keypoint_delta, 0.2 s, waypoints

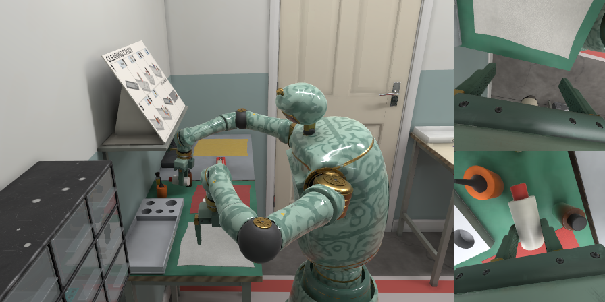R -213 727 1404, -11 99 5, 28 -2 96, 38. L -40 664 886, 0 100 1, 100 0 -3, 110. Base. Camera 788, -1 39 92, 100 3 0

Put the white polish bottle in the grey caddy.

R508500497511499497491500491 L500500500 B500500500
